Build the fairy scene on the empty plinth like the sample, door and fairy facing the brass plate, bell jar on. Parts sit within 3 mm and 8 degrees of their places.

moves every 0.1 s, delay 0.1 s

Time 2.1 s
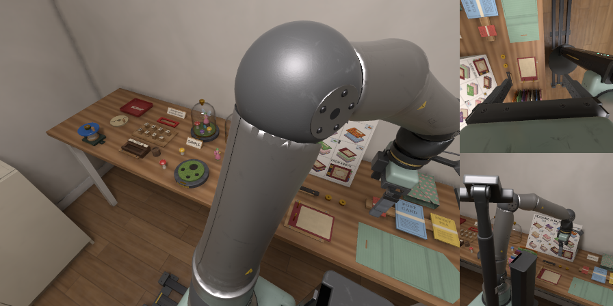C546 R592618327500600500456500410110e515526292 E441545

R498500506500498500500 B503500488
R498500507500497500500 B503500487
R497500507500497500500 B503500487
R497500507500497500500 B503500486
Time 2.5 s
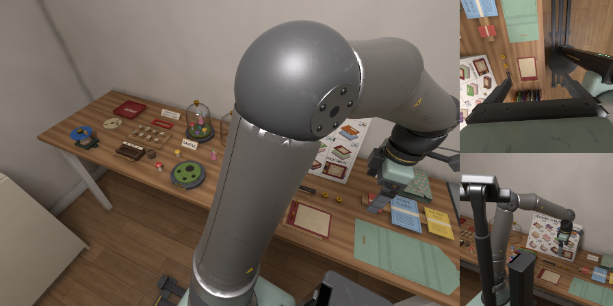C546 R591618329500600500459500409110e515526292 E441545

R497500507500497500500 B504501486
R497500507500497500500 B504501485
R497500507500497500500 B504500485
R498501508500497500500 B504501484
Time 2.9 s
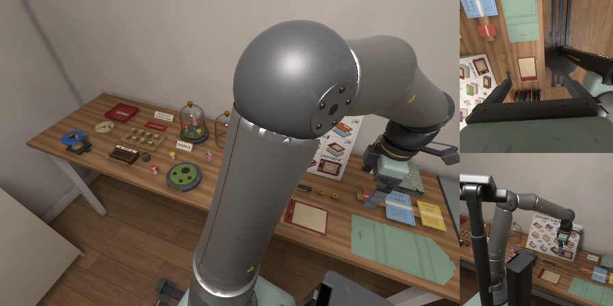C546 R590617333500600500464500407110e515526294 E441545

R496500508500497500500 B504501484
R495499508500497500500 B504500483
R497500510500496500500 B504501483
R496500508500496500500 B505501482
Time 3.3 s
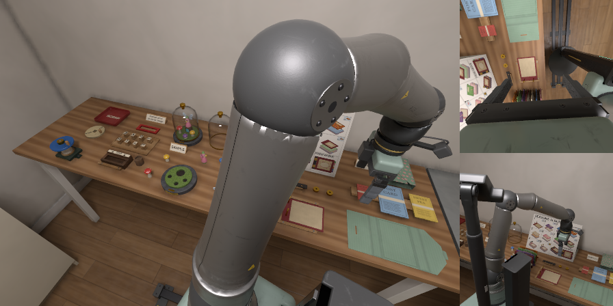C546 R588618336500600500468500405110e515526294 E441545

R496500508500496500500 B505501482
R496501510500496500500 B505502482
R496499508501497500500 B505501481
R495499510500496500500 B505501480
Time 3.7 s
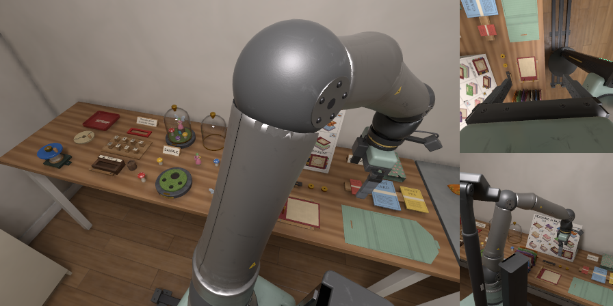C546 R586618340500600500474500403110e515526295 E441545

R495500511500496500500 B505502480
R495500509500496500500 B505502480
R495500511500496500500 B506502480
R495501511500496500500 B506502480
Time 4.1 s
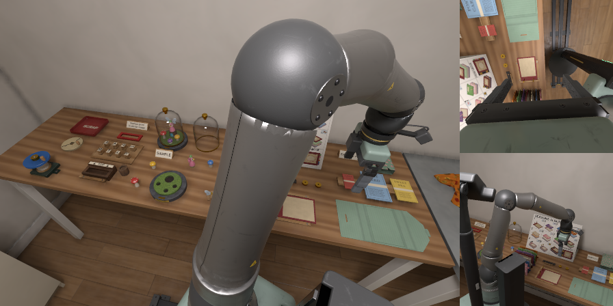C546 R584617345500600500480500402110e515526297 E441545

R494500510500496500500 B506502479
R495500510500495500500 B506502478
R494500512500495500500 B506502478
R494500511500496500500 B506503478
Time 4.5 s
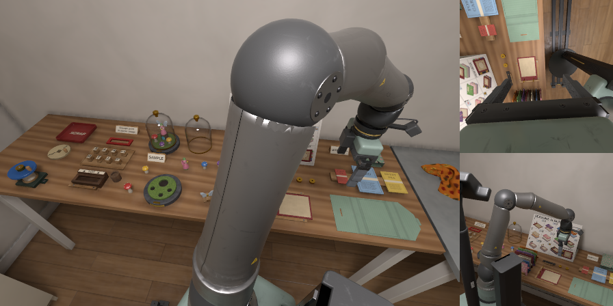C546 R582618349500600500487500401110e514527298 E441545

R494500511500496500500 B506503478
R494500510500495500500 B506502477
R493500512500495500500 B506503477
R493500511500495500500 B506504477
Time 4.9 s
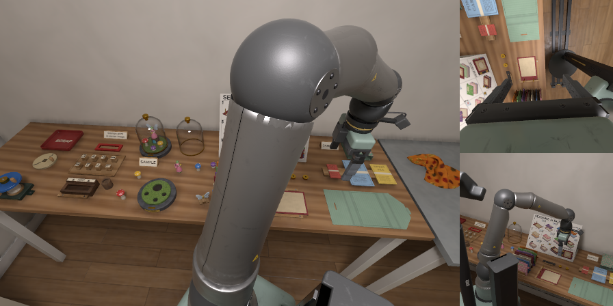C546 R579618354500600500494500400110e514527299 E441545

R492500512500495500500 B506503477
R492500512500496500500 B506503476
R493500512500496500500 B506504476
R492500511501495500500 B507504476
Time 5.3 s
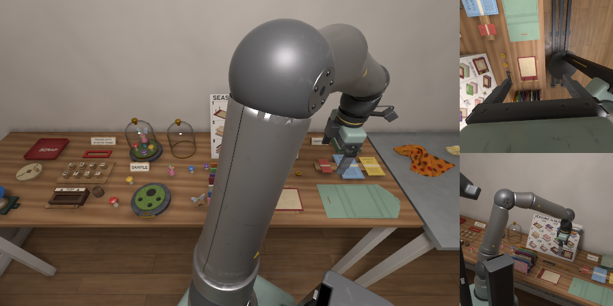C546 R575618359500600499501499400110e514527301 E441545

R491501513500495500500 B507504476
R491500512500495500500 B506504476
R492499511500495500500 B506504475
R491500512500495500500 B506504475
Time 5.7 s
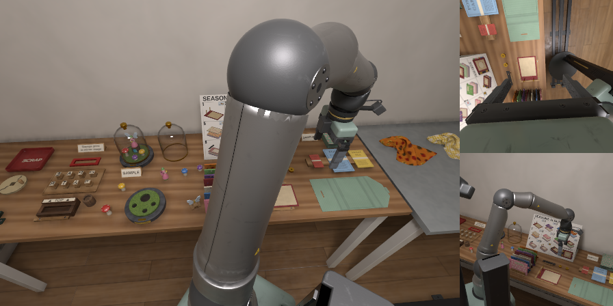C546 R572618365500600500509500400110e514528303 E441545

R490500513500495500500 B506505475
R490500512500495500500 B506505476
R490500512500495500500 B506505475
R490500512500495500500 B506505475
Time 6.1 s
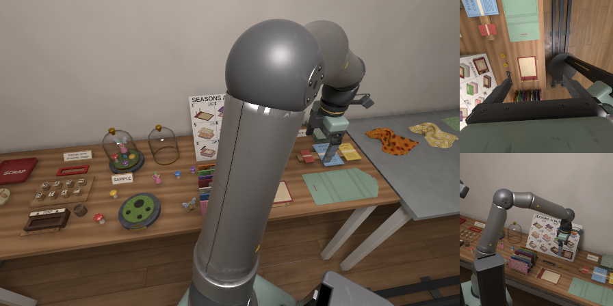C546 R568617370500600500516500401110e513528305 E441545

R490500511500495500500 B506505475
R489501513500495500500 B506505475
R489500512500495500500 B506505475
R489500512500495500500 B505506475
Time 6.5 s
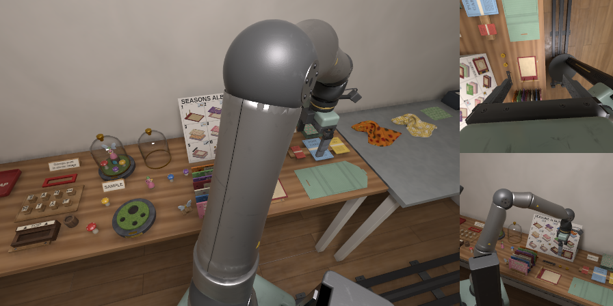C546 R563618376500600500524500403110e512529307 E441545

R488500511501495500500 B505506475
R488500511501495500500 B506505475
R487500512500495500500 B506506476
R488500512500495500500 B505506476
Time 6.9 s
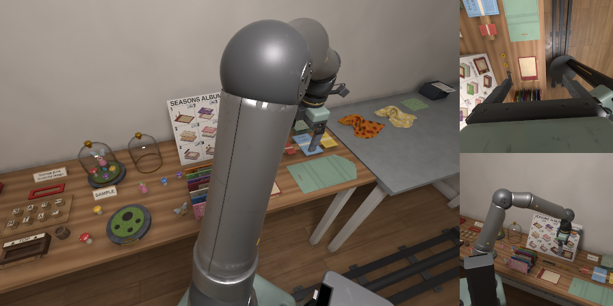C546 R558618381500600500532500405110e511529309 E441545

R488499511500495500500 B505506475
R487500512500495500500 B504506475
R487500510500495500500 B504506476
R487500510500495500500 B505506476
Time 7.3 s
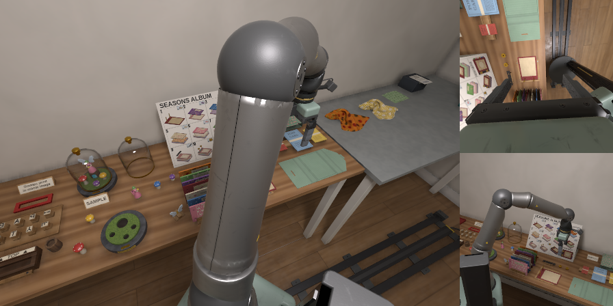C546 R552618386500600500539500408110e510530311 E441545

R486501511500495500500 B505506476
R486500511500495500500 B504506476
R487500510500495500500 B504506476
R486500510500495500500 B504506476
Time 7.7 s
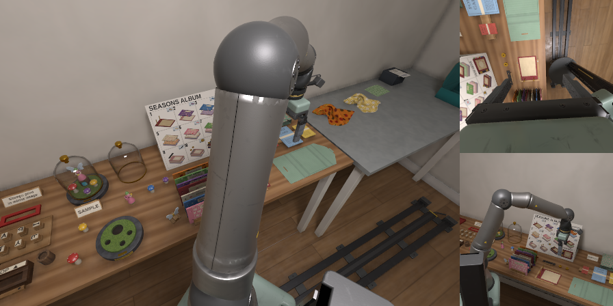C546 R546618391500600500546500411110e509531313 E441545

R485500509500496500500 B503506476
R486500509500496500500 B503506477
R486500509500495500500 B504506477
R484500509500495500500 B504506477
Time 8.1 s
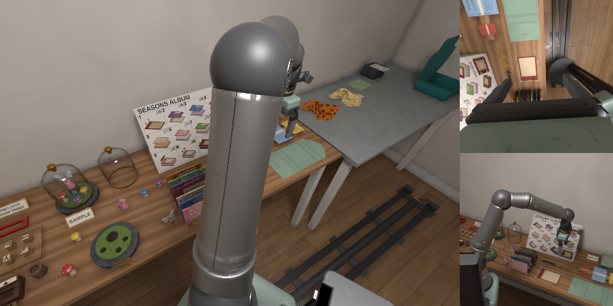C546 R540618395500600500552500415110e508532315 E441545

R485500508500495500500 B503506478
R486500508500496500500 B502506478
R485500508500496500500 B503506478
R485500508500495501500 B503506479
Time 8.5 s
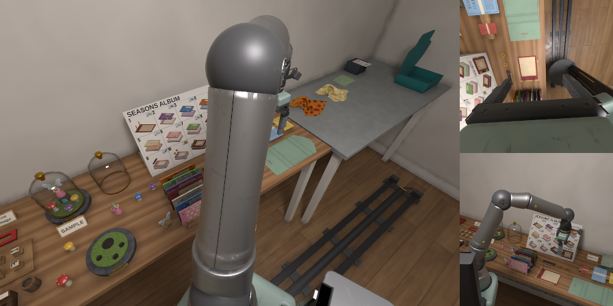C546 R533618399500600500558499419110e507532316 E441545

R485501508500495501500 B502506479
R487500506500496500500 B502505479
R485500507500496500500 B502505479
R485500506500496500500 B502505480
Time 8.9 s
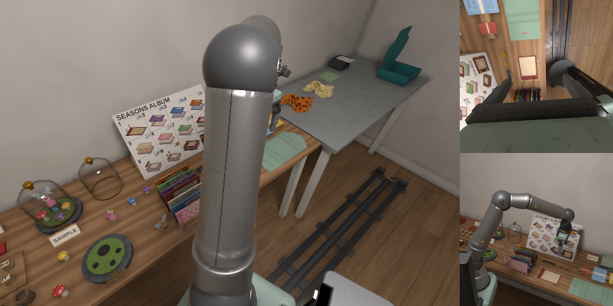C546 R527618402500600500564500423110e505533318 E441545

R486499505500496500500 B502505480
R485500506500496500500 B502505481
R485500506500496500500 B502505481
R486500505500497500500 B501505482
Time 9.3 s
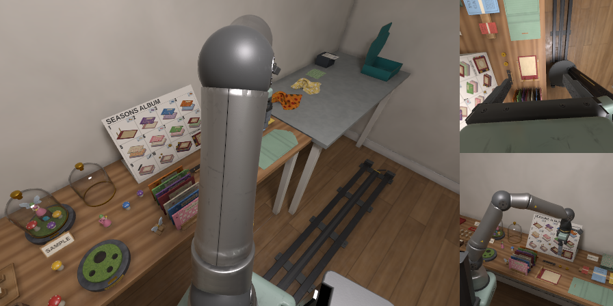C546 R520618405500600500569500427110e504534320 E441545

R487500504500497500500 B501505482
R487500504500496500500 B502505482
R485500505500496500500 B501504483
R487500504501497500500 B501504483
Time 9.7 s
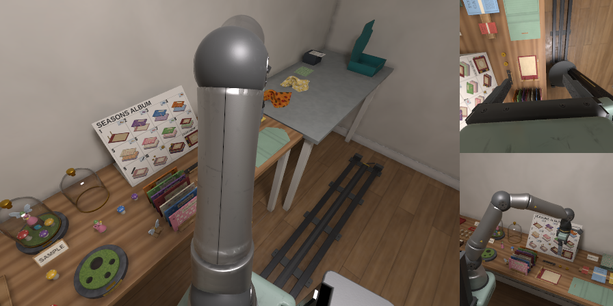C546 R514618407500600499573500431110e502534321 E441545

R489500503501497500500 B501504484
R486500503500497500500 B500504484
R487500503500497500500 B501504485
R488501504500497500500 B501504485
